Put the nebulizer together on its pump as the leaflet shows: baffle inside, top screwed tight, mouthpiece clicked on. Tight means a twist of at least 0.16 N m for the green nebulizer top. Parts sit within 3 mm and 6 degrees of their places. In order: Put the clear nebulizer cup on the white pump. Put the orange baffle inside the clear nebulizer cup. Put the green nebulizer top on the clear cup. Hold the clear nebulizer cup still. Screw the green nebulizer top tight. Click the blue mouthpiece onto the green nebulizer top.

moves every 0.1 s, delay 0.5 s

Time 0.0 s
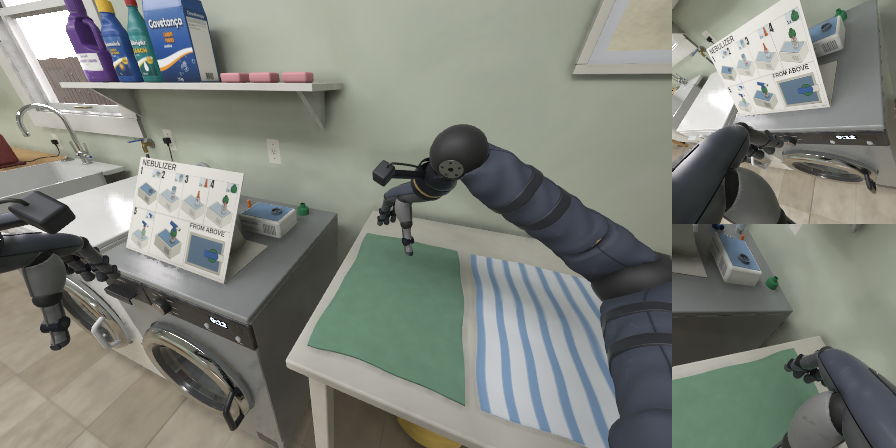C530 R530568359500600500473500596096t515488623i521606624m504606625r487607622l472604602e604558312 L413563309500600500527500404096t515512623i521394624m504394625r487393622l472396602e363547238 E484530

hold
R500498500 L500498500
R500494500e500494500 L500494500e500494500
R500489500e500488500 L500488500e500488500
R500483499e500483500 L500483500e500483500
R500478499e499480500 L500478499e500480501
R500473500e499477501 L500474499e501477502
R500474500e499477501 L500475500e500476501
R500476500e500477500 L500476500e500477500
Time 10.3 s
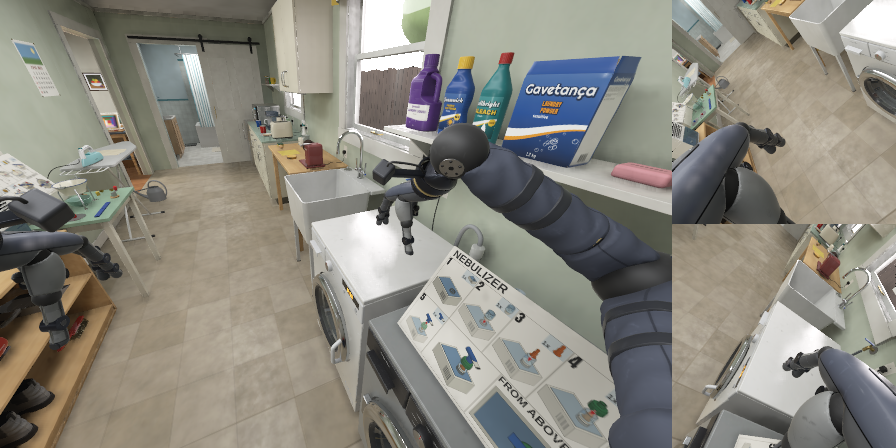C530 R530567359500600500473500596096t515488623i524605624m506606625r490540566l479539560e604557312 L413562309500600500527500404096t515512623i524395624m506394625r490460566l479461559e364547237 E484530

B501500464
B501500460
R501500500 B501500455
R501500500 L501500500 B501500451
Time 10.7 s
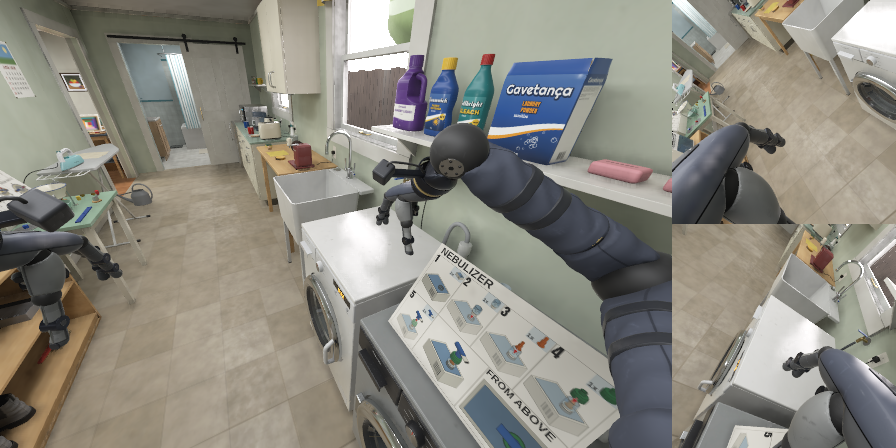C530 R530567359500600500473500596096t515488623i524605624m506606625r490540566l479539560e603557313 L413562309500600500527500404096t515512623i524395624m506394625r490460566l479461559e363547236 E484530

B501500446
R501500500 B501500442
L501499500 B501500438
B501500435
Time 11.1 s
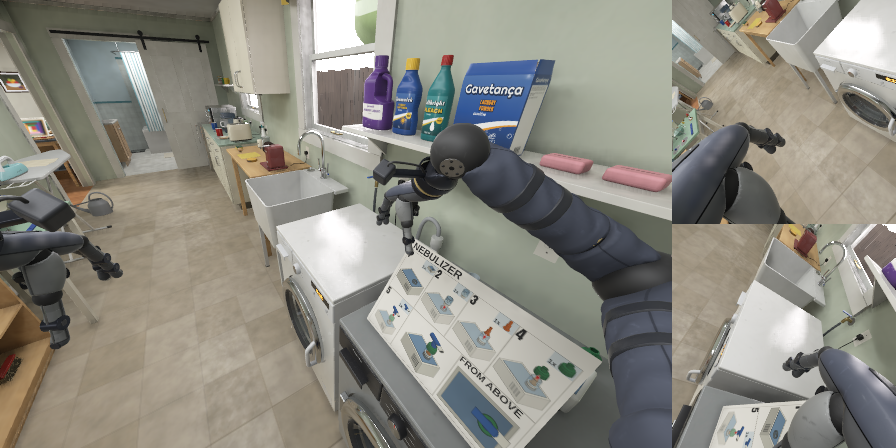C530 R530567359500600500473500596096t515488623i524605624m506606625r490540566l479539560e603557313 L413562309500600500527500404096t515512623i524395624m506394625r490460566l479461559e363547236 E484530

B502500431
L500500500 B502500428
R501500500 B502500425
B501500423
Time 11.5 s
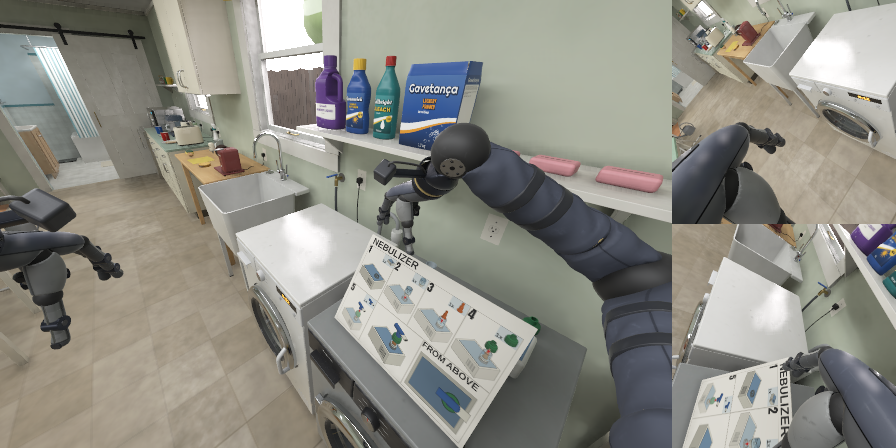C530 R531567359500600500473500596096t515488623i524605624m506606625r490540566l479539560e602557314 L414562309500600500527500404096t515512623i524395624m506394625r490460566l479461559e363547235 E484530

B502500420
B502500418
L501500500 B502500416
B502500415
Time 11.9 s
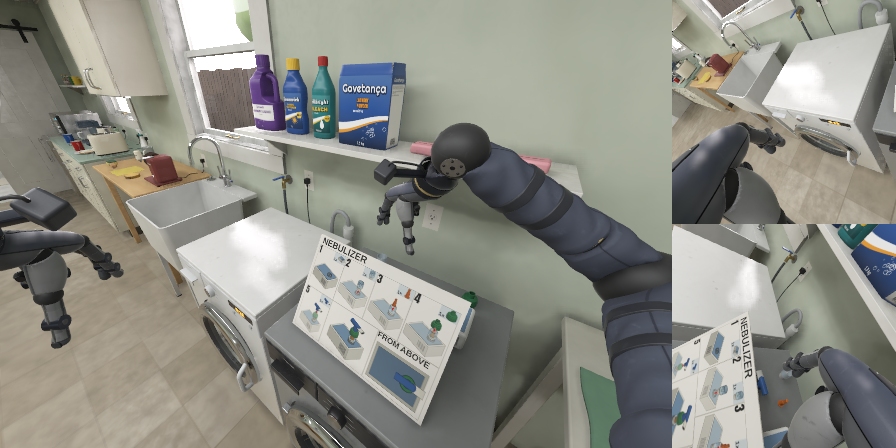C530 R531567359500600500473500596096t515488623i524605624m506606625r490540566l479539560e602557314 L414562310500600500527500404096t515512623i524395624m506394625r490460566l479461559e363547234 E484530

B502500413
B502500413
B502500412
B502500412
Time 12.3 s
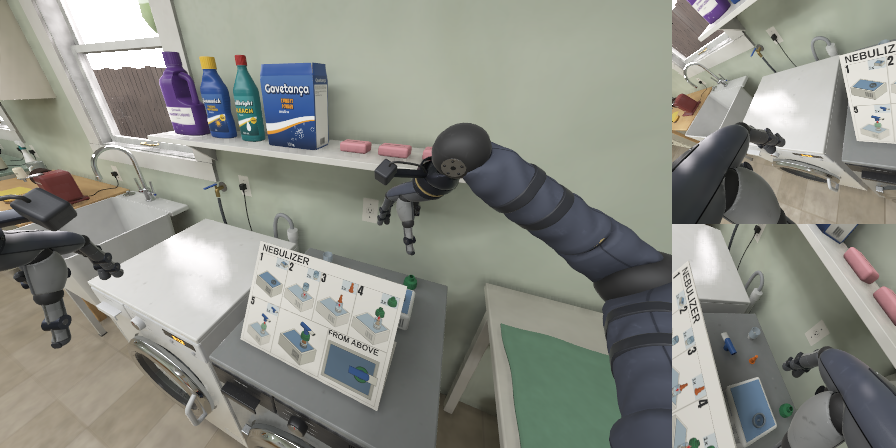C530 R531567359500600500473500596096t515488623i524605624m506606625r490540566l479539560e602557314 L414562310500600500527500404096t515512623i524395624m506394625r490460566l479461559e363547234 E484530

B502500412
B502500413
B502500413
B502500414
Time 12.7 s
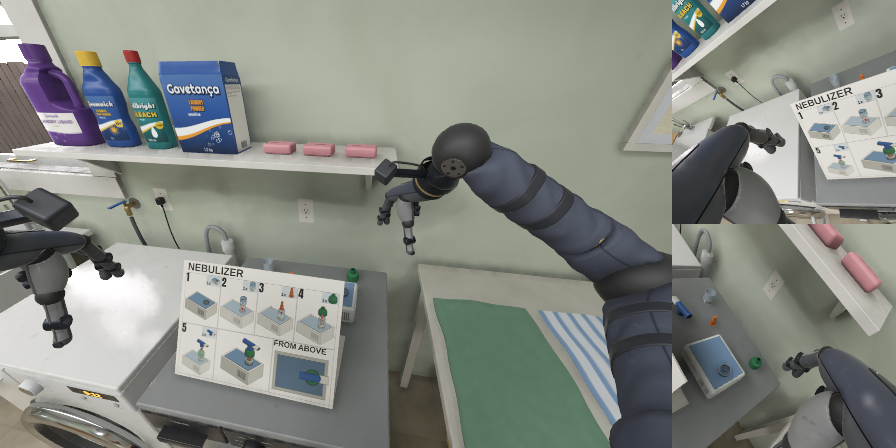C530 R531567359500600500473500596096t515488623i524605624m506606625r490540566l479539560e601557314 L414562310500600500527500404096t515512623i524395624m506394625r490460566l479461559e363547234 E484530

B502500416
B502500418
B502500420
B502500422
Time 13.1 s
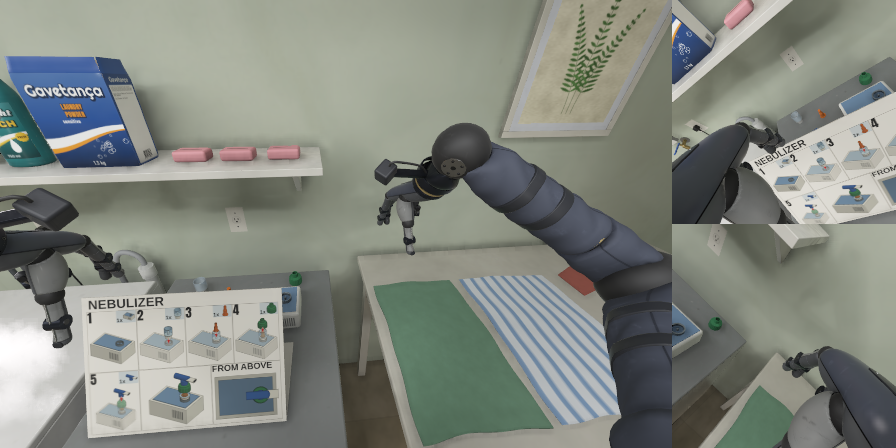C530 R531567359500600500473500596096t515488623i524605624m506606625r490540566l479539560e601557314 L414562310500600500527500404096t515512623i524395624m506394625r490460566l479461559e363547234 E484530

B502500424
B501500427
B501500431
B502500435
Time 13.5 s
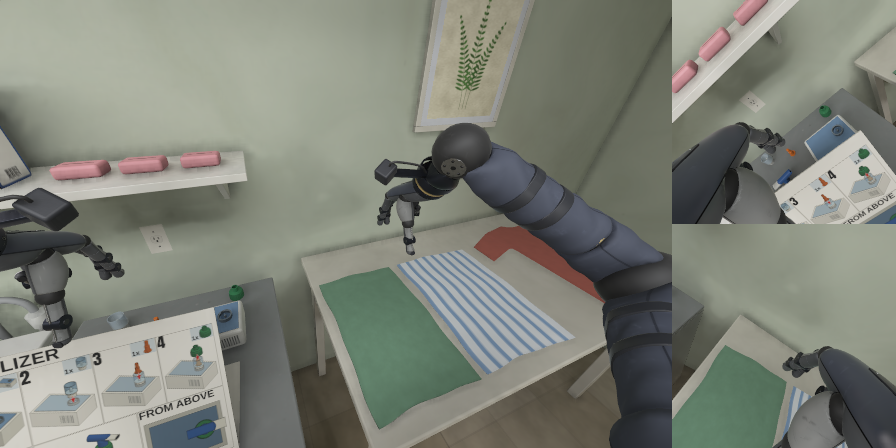C530 R531567359500600500473500596096t515488623i524605624m506606625r490540566l479539560e602557314 L414562310500600500527500404096t515512623i524395624m506394625r490460566l479461559e363547234 E484530

B502500438
R499500500 L499500500 B501500442
R499500500 L499500499 B501500446
B501500451
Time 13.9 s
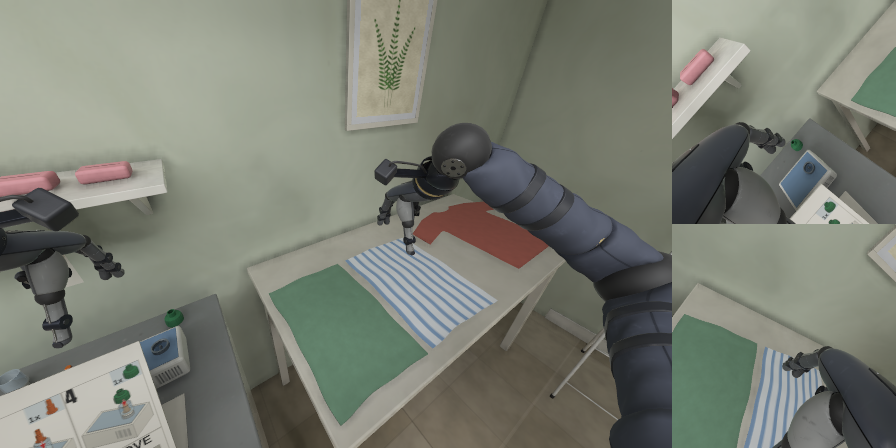C530 R531567359500600500473500596096t515488623i524605624m506606625r490540566l479539560e602557314 L414562310500600500527500404096t515512623i524395624m506394625r490460566l479461559e363547234 E484530

B501500455
B501500460
R499500500 B501500464
L499500500 B501500469
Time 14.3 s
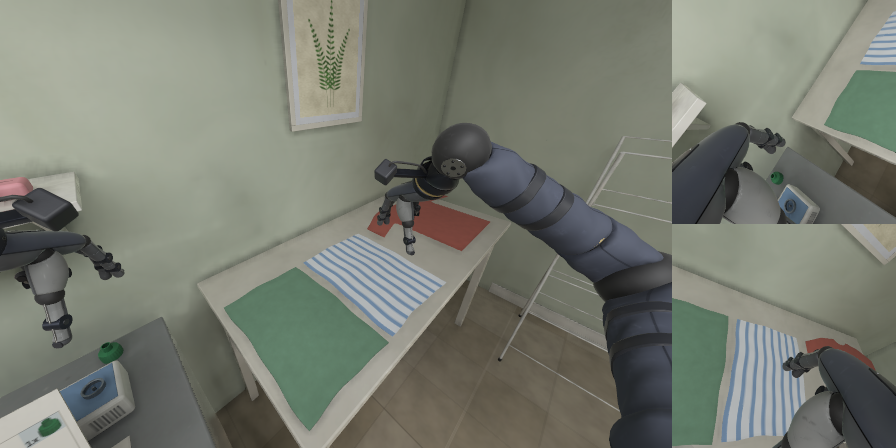C530 R531567359500600500473500596096t515488623i524605624m506606625r490540566l479539560e603557313 L414562310500600500527500404096t515512623i524395624m506394625r490460566l479461559e363547235 E484530

B501500474
B501500480
B500500485
R498499500 L499500499 B500500490
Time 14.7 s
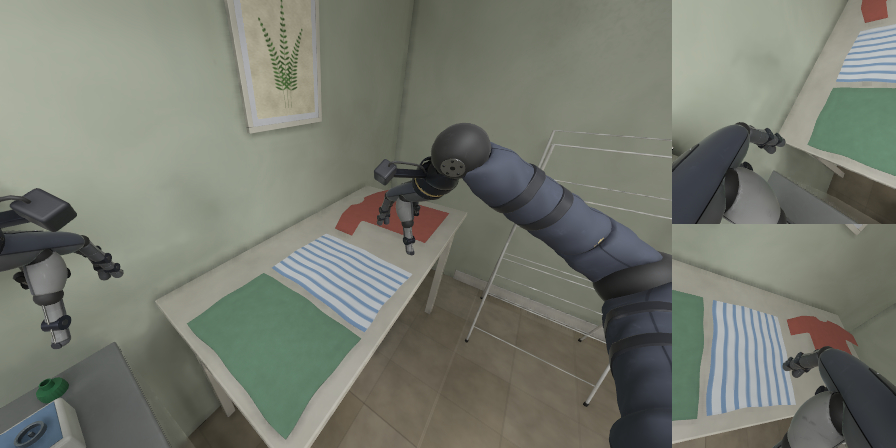C530 R531567359500600500473500596096t515488623i524605624m506606625r490540566l479539560e603557313 L414562310500600500527500404096t515512623i524395624m506394625r490460566l479461559e363547236 E484530

B500500495
hold
hold
hold
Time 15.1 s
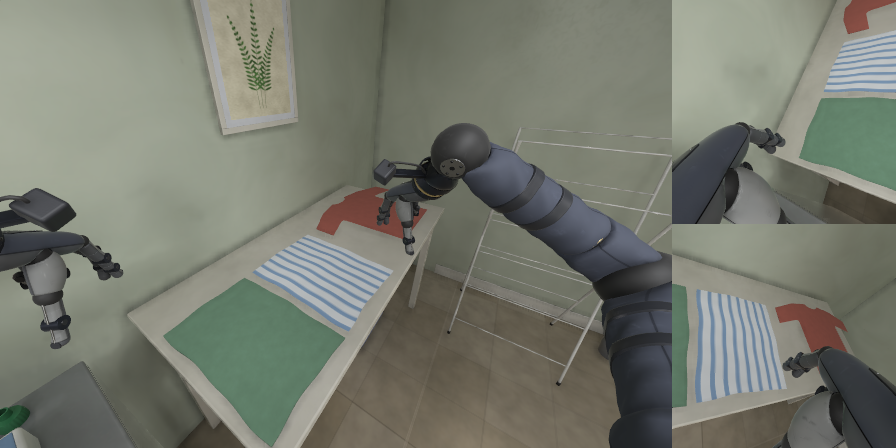C530 R531567359500600500473500596096t515488623i524605624m506606625r490540566l479539560e604557312 L413562310500600500527500404096t515512623i524395624m506394625r490460566l479461559e363547237 E484530

E511502
E535507
E569514
E602520
E627525
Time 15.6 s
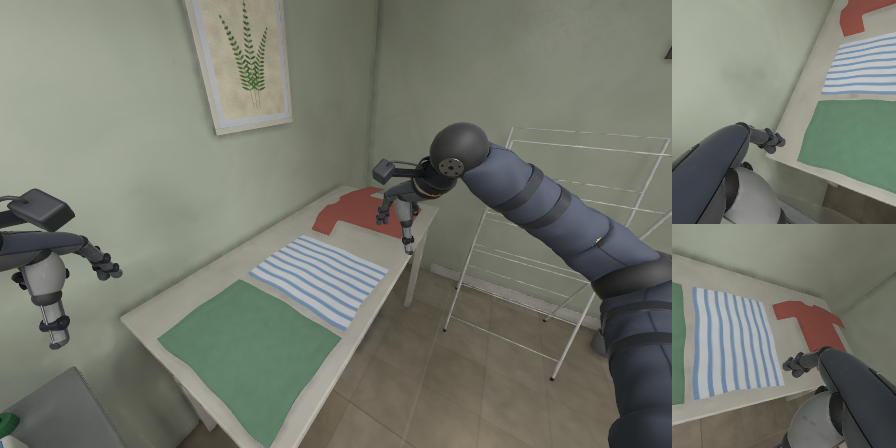C530 R530567359500600500473500596096t515488623i524605624m506606625r490540566l479539560e604557312 L413562309500600500527500404096t515512623i524395624m506394625r490460566l479461559e364547238 E484530

E639528
E637527
E621524
E593518
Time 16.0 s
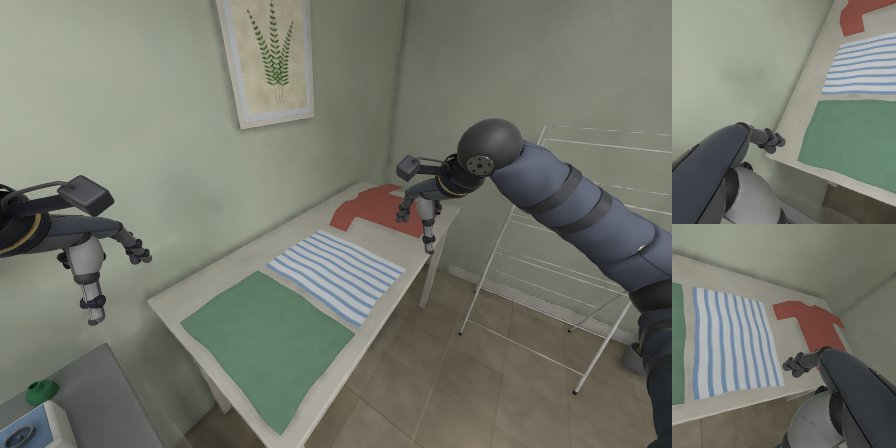C531 R546566355500600500484500599096t515488623i524605624m506606625r490540566l479539560e613557299 L424562319500600500515500401096t515512623i524395624m506394625r490460566l479461559e366546254 E491532

E556511
R500500499
hold
hold
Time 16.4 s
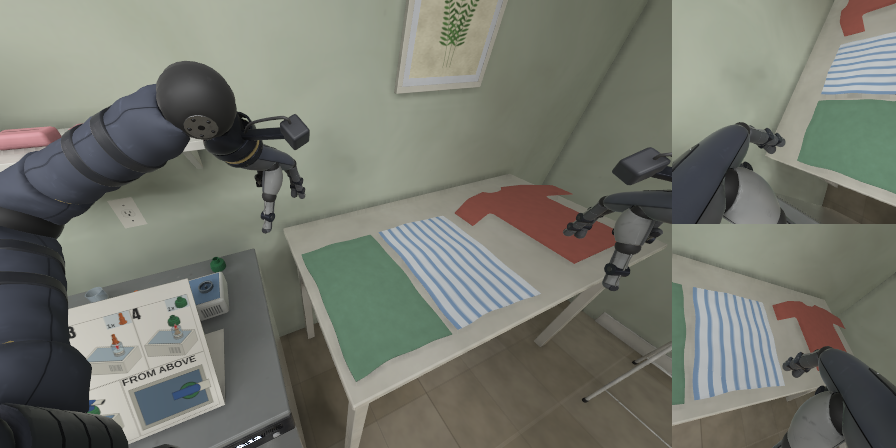C538 R606564311500600500539500592096t515488623i524605624m506606625r490540566l479539560e633554228 L483559346500600500461500408096t515512623i524395624m506394625r490460566l479461559e400544322 E523538

hold
hold
hold
L496505505500498500500t500496501i500507501m500504500
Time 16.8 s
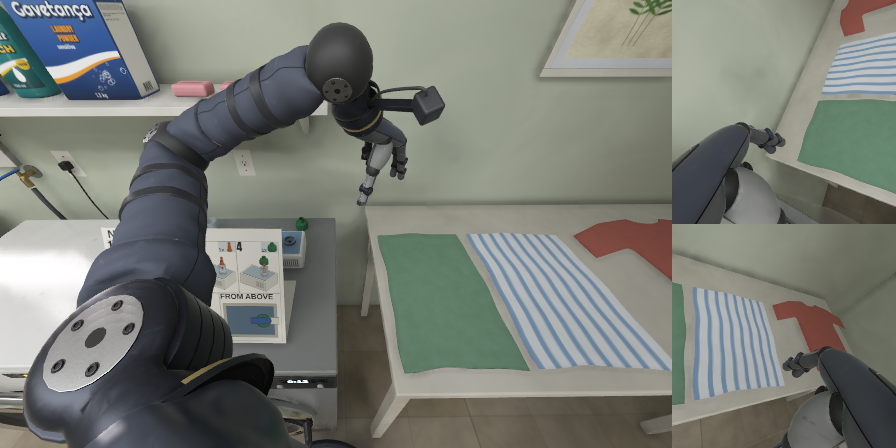C541 R626563274500600500566500575096t515488623i524605624m506606625r490540566l479539560e626553187 L521558346500600500434500425096t515512623i524395624m506394625r490460566l479461559e434543349 E541542

L490510512500495500500t500488501i500515501m500512500
L483517520500492500500t500489501i500514501m500512500
R499500501 L477523527500490500500t500487500i500511500m500512500
L472528532500488500500t500495500i500504500m500505500
L469531535500487500500t500494500i500503500m500505500
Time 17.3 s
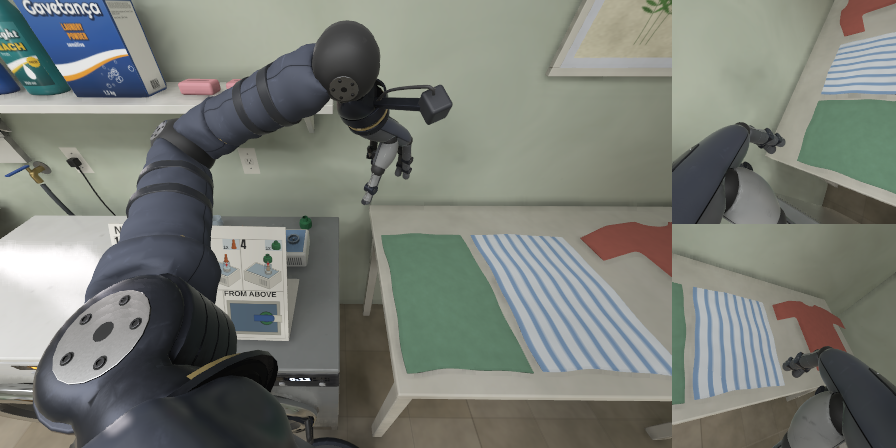C541 R626563273500600500567500574096t515488623i524605624m506606625r490540566l479539560e626553185 L522558346500600500433500426096t515512623i524395624m506394625r490460566l479461559e435543350 E542542

L469532537500486500500t500495500m500502500
L469532537501485500500t500486500i499506500m500506500r500500498l500500499
L469533537501485500500t500496500i500502500m500502500r500499500l501500500
L469532537500486500500t500502500i500499500r500500501
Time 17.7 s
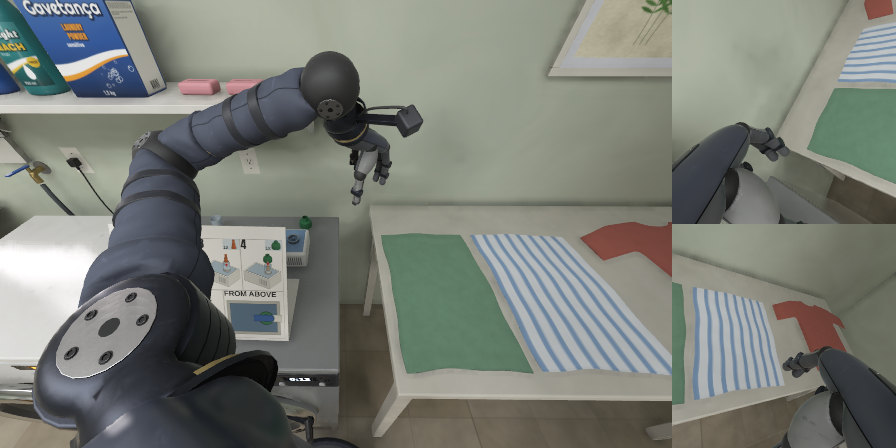C541 R626563273500600500567500574096t515488623i524605624m506606625r490540566l479539560e626553186 L514566355500600500443500418073t515498624i524411626m506408625r490460566l479461559e427547347 E542542

L469532537500486500500r500500501l500500501
L469532537501485500500
L467532536501485500500
L466531535501486500500
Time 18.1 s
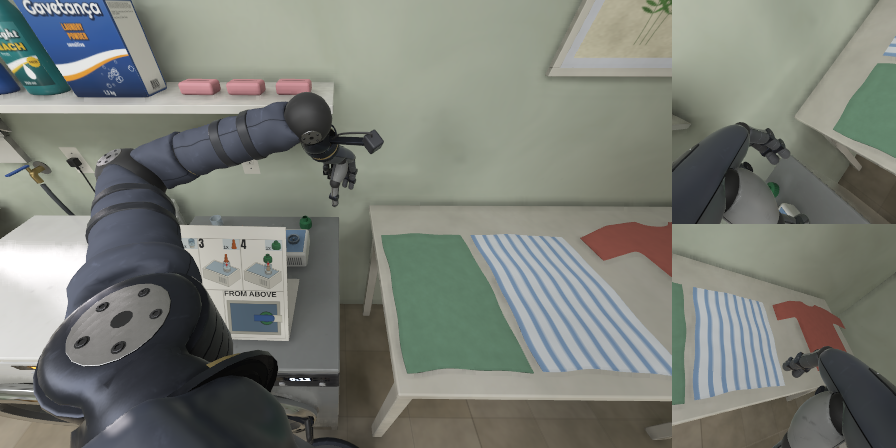C541 R626563273500600500567500574096t515488623i524605624m506606625r490540566l479539560e626553186 L501580371500600500462500408059t515488624i523416626m506413625r490460565l478461559e414551340 E542542

L463530534501486500500
L461528532500486500500
L458526529500486500500
L455525526501486500500
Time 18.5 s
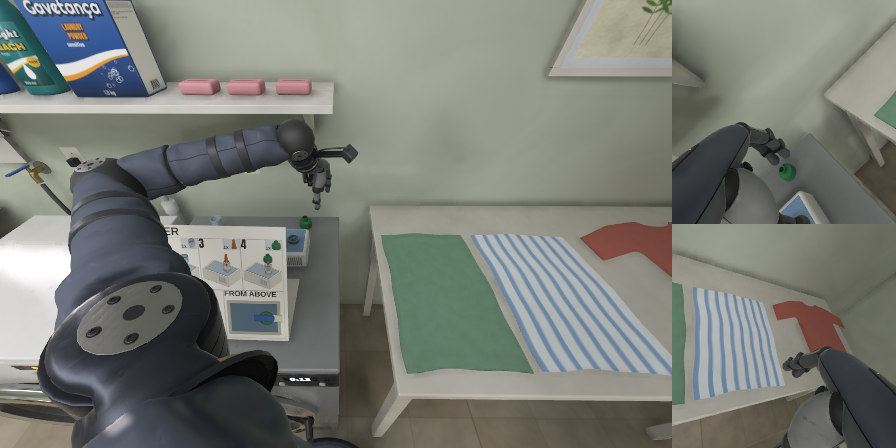C541 R626563273500600500567500574096t515488623i524605624m506606625r490540566l479539560e626553186 L487594387500600500482500402065t515493624i524413626m506413625r490460566l478461560e407553335 E542542

L452523523501487500500
L450520520500487500500
L448518518500488500500
L447516515501488500500
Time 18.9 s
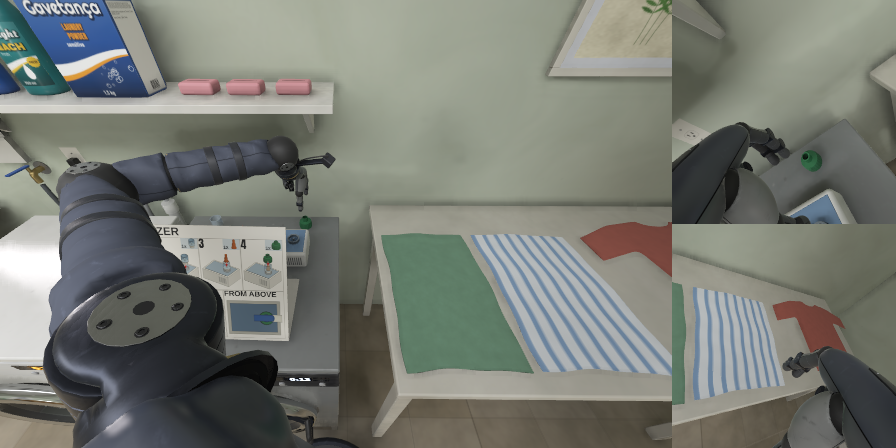C541 R626563273500600500567500574096t515488623i524605624m506606625r490540566l479539560e626553186 L471607402500600499503499400065t515493624i524413626m506413625r490460566l478461560e404553332 E542542

L446514513501489501500
R501499499 L445513511500489501500
L444512510500489500500
L445512510501489500500
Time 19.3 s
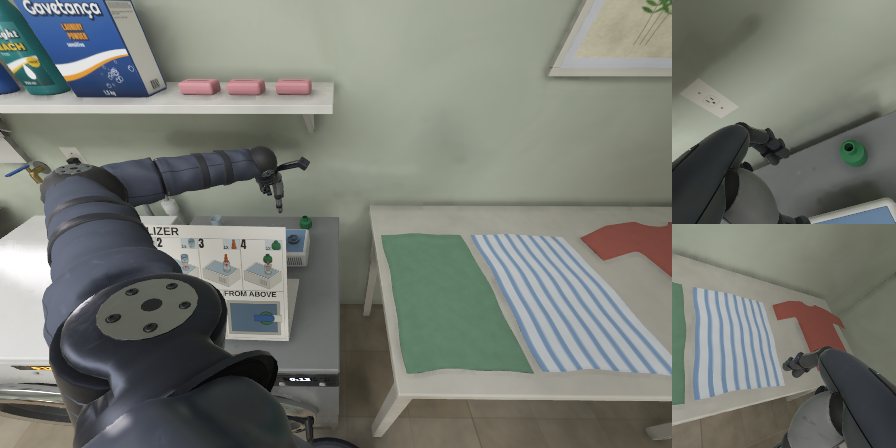C541 R626563273500600500567500574096t515488623i524605624m506606625r490540566l479539560e626553186 L450617411500600499523499403065t515493624i524413626m506413625r490460566l478461560e401553330 E542542

L445513510501489500500
L446513510500490500500
R499500501 L448513509500490500500
L451513508500490501500
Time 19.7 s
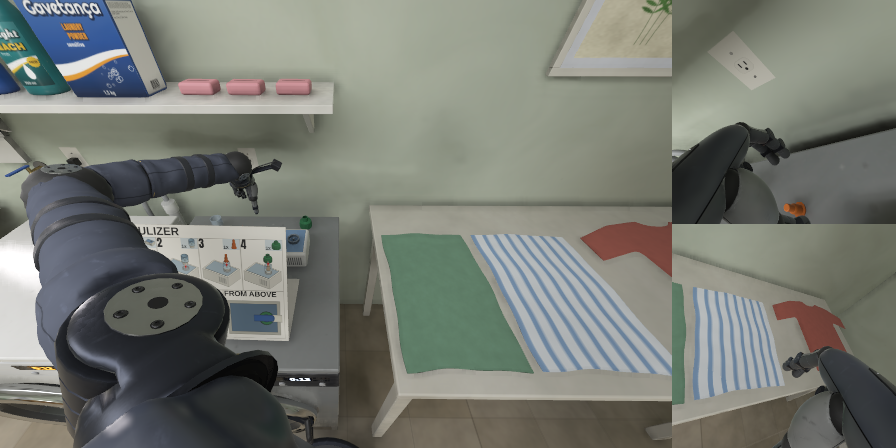C541 R626563273500600500567500574096t515488623i524605624m506606625r490540566l479539560e626553186 L426623417500600499539499408065t515493624i524413626m506413625r490460566l478461560e399551327 E542542

L457515508500492501500
L465516506501493501500
L480516504501496500500
L493515501
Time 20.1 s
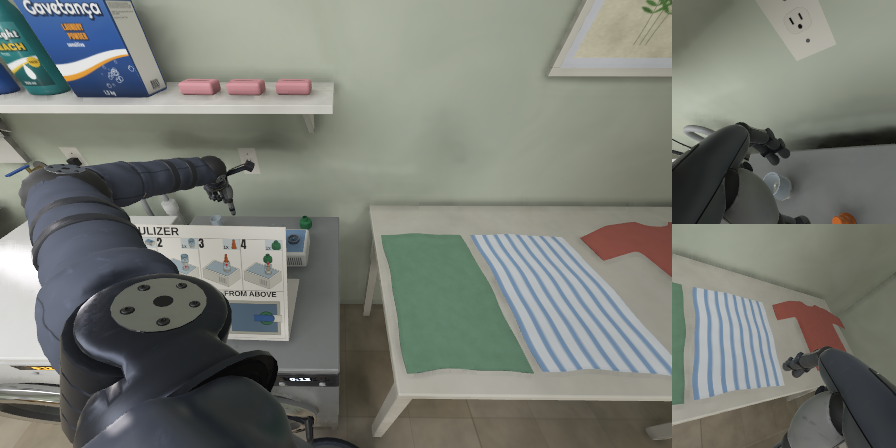C541 R626563273500600500567500574096t515488623i524605624m506606625r490540566l479539560e626553186 L403629422501600500552499415065t515493624i524413626m506413625r490460566l478461560e398551326 E542542

R501500499 L501509500
L502503500
L500500500
hold
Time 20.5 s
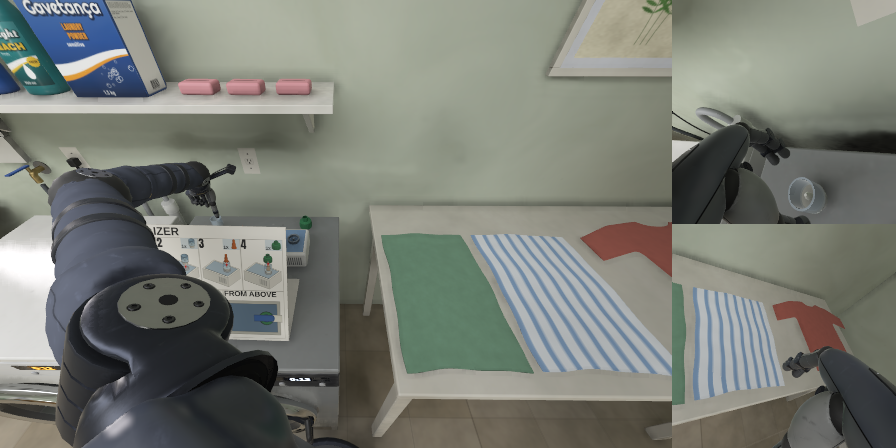C541 R626563273500600500567500574096t515488623i524605624m506606625r490540566l479539560e626553186 L386635424500600500562500422065t515493624i524413626m506413625r490460566l478461560e402555330 E542542

L500501499t500495500i500503500m500504500
L500508497i500504500m500505500
L500515496t500495500i500504500
L501518497t500496500i500504500m501505500
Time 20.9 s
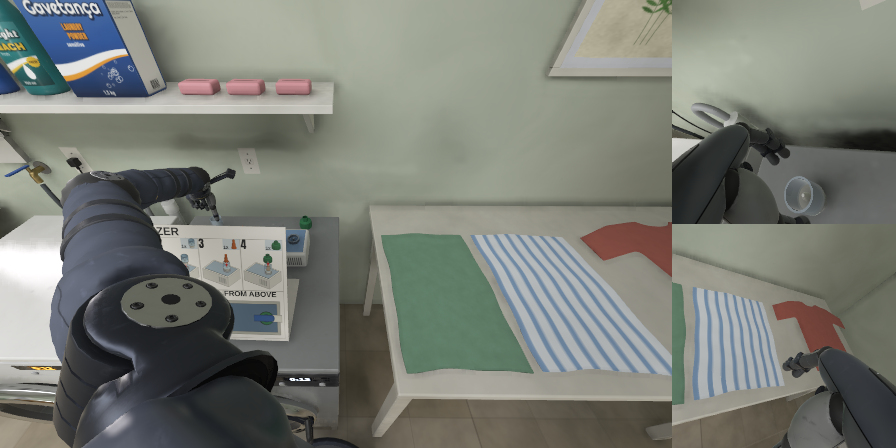C541 R626563273500600500567500574096t515488623i524605624m506606625r490540566l479539560e626553186 L385639425500600500562500422065t515493624i524413626m506413625r490460566l478461560e404557332 E542542

L501516499t500496500i500505500m501505500
L500510500t500496500i500505500m500505500
Lt500496500i500505500m500505500
Lt500496500i500505500m500505500
Lt500496500i500506500m500505500
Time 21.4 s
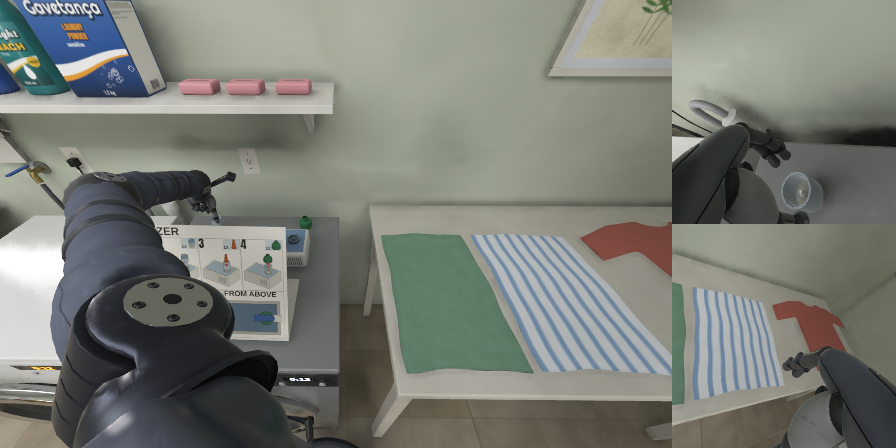C541 R626563273500600500567500574096t515488623i524605624m506606625r490540566l479539560e626553186 L385642424500600500562500422057t515489624i524417626m506417625r490460566l478461560e404558332 E542542

L500500500t500496500i500506500m500505500
Lt500496500i500506500m500505500
Lt500496500i500506500m500505500
Lt500501500i500501500m500505500
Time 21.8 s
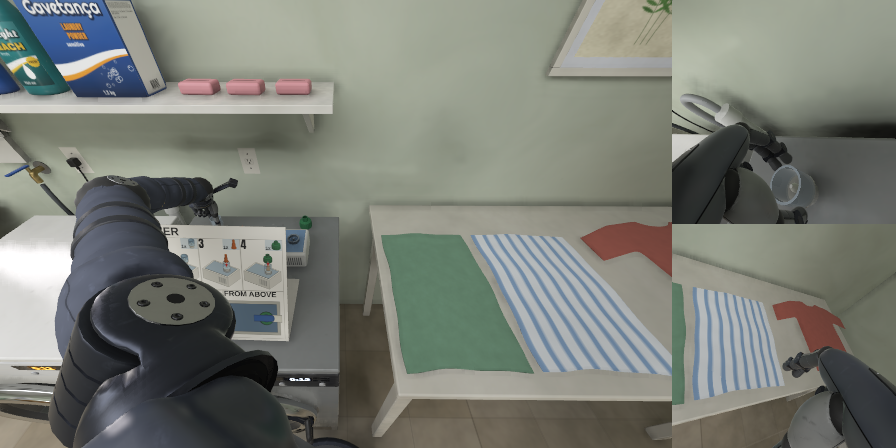C541 R626563273500600500567500574096t515488623i524605624m506606625r490540566l479539560e626553185 L385647423500600500562500422047t515484624i524422626m506423625r490460566l478461560e406560333 E542542

Lm500505500
L501501500t500495499i499504499m500501499l501500499
Lt500488498i499506499m500502499r500500497l501499498
Lt500490499i500505499m500500499l501500497
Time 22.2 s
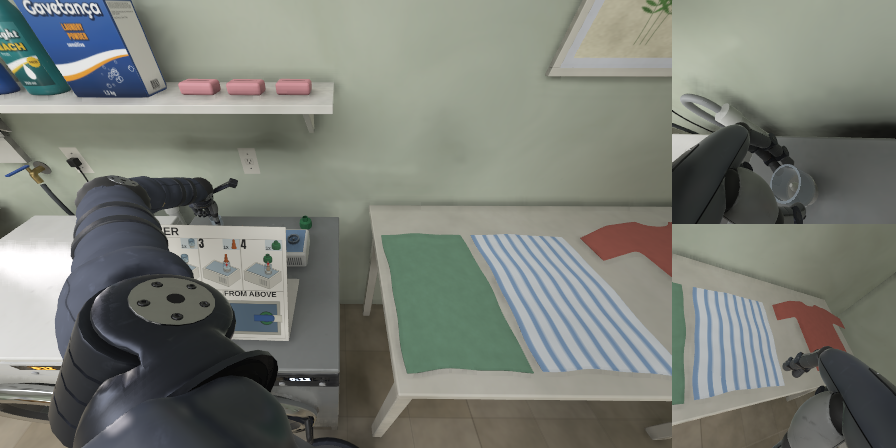C541 R626563273500600500567500574096t515488623i524605624m506606625r490540566l479539560e626553186 L385647424500600500562500422036t515480625i524429626m506429625r490460566l478461560e406560333 E542542

L500499500t501490499i500505499m500502499r500500497
L500492500m500503499r500500497l500500497
L501482500i499506499r500500497
L507472498500499500500r500500497l501499498
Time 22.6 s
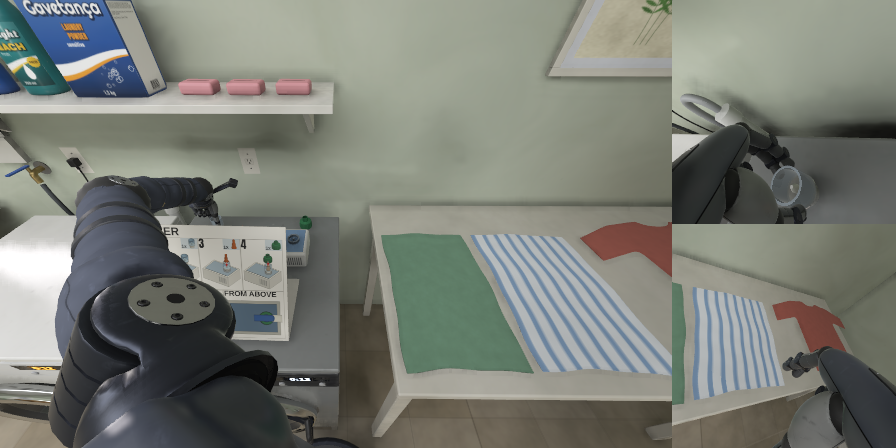C541 R626563273500600500567500574096t515488623i524605624m506606625r490540566l479539560e626553186 L385647424500600500562500422035t515482625i524430626m506433626r490460566l479461560e406560333 E542542

R500500499 L516467495500498500500r500500497l501499498
L532470493500497500500
L546475491500495500500t502490498r500499497l500500498
L554480490500495500500t502489498i499507498m499504499l500500498
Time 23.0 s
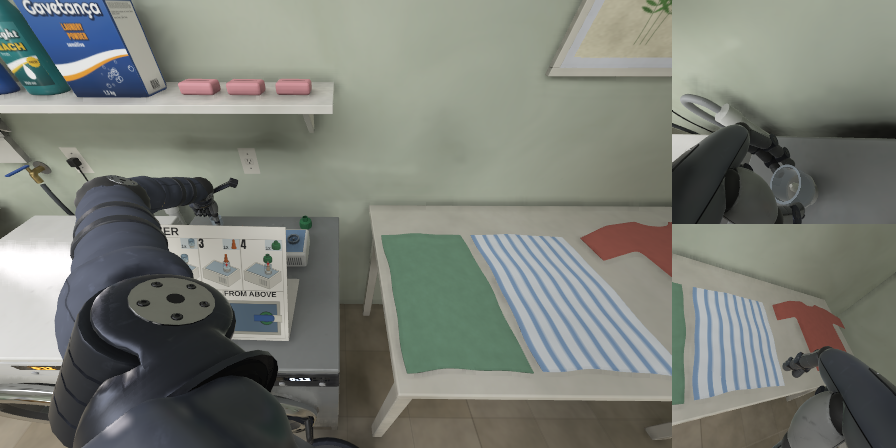C541 R626563273500600500567500574096t515488623i524605624m506606625r490540566l479539560e626553186 L386646423500600500562500422033t515480625i524431626m507432625r490460563l479461557e405559333 E542542

L554483489499495500500t502487497i499508498m499505498
L554485487499494500500t502488498r499499499l500499499
L554486485499494500500
L554488482499495500500m500504499r500499499
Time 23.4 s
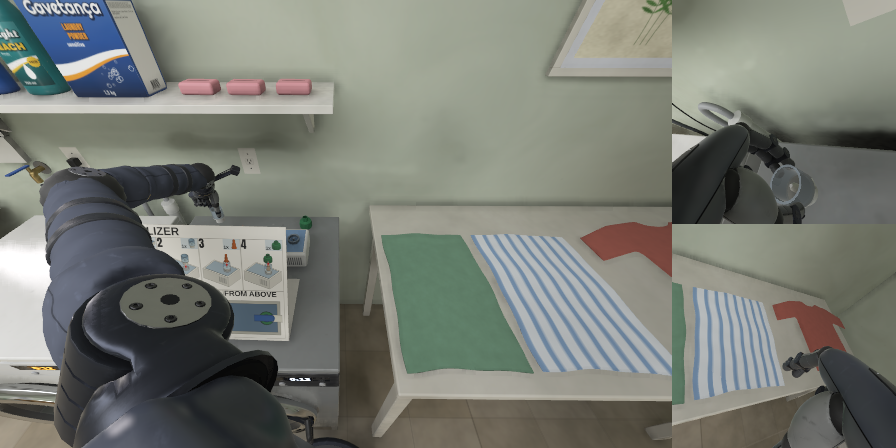C541 R626563273500600500567500574096t515488623i524605624m506606625r490540566l479539560e626553186 L393633422500600500564500423033t515480625i524431626m507432625r490460559l479460554e400553329 E542542

R500500500 L553489479500495499500
L551491474500495499500
L550493471499496500500t501488498r499498499l500499499
L549494469499496500500
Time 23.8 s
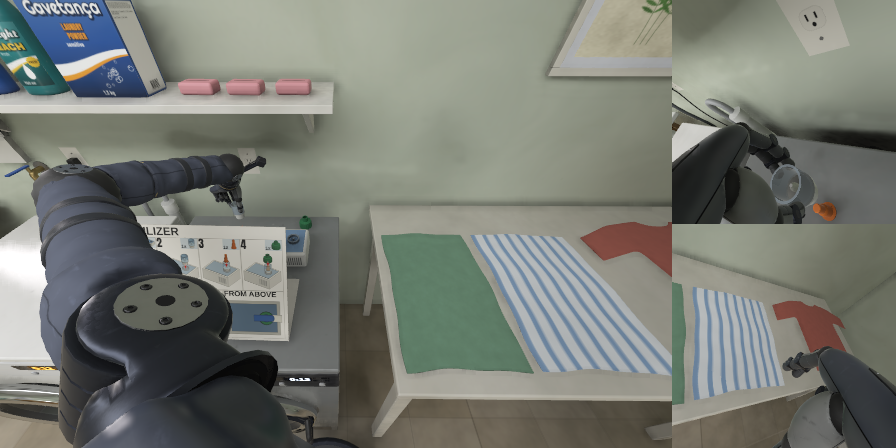C541 R626563273500600500567500574096t515488623i524605624m506606625r490540566l479539560e626553186 L416625417500600501570501429033t515479624i524431626m506432625r490459557l479460552e400552329 E542542

L547495469499496500500
L542497472499496500500
L535501477e515505512
L522506485498498499500
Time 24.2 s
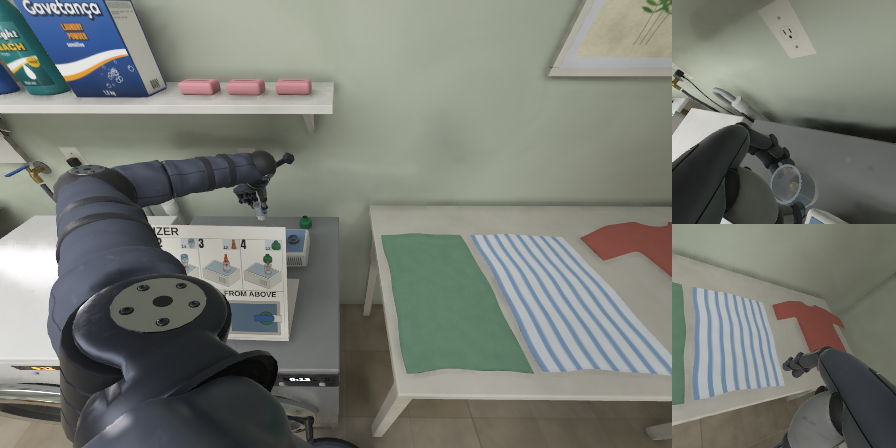C541 R626563273500600500567500574096t515488623i524605624m506606625r490540566l479539560e626553186 L438620408500600501576501435033t516479624i524431626m506432625r490458556l479459551e404554332 E542542

L510509493
L502508497
L501504499
R500500499 L501501500
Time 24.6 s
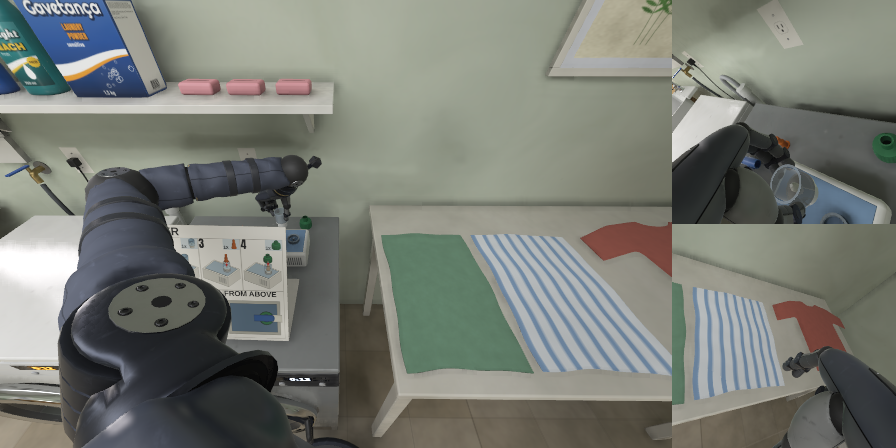C541 R626563273500600500567500574096t515488623i524605624m506606625r490540566l479539560e626553186 L457617395499600502580501439033t515479624i524431626m506432625r490457556l478458551e410558337 E542542

hold
L501501500
L501508499
L501515498
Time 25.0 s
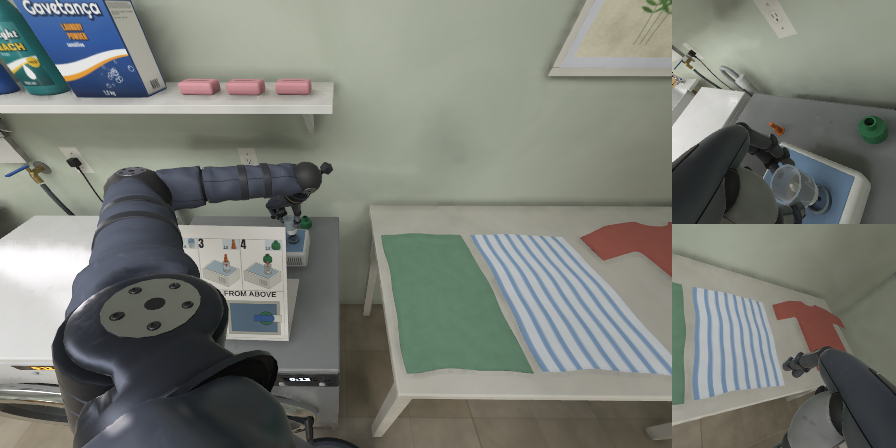C541 R626563273500600500567500574096t515488623i524605624m506606625r490540566l479539560e626553186 L463620391500600500581500441033t515479624i524431626m506432625r489457556l478458551e413559339 E542542

L501516498
L501513499
R500500500 L499511499
L499510499
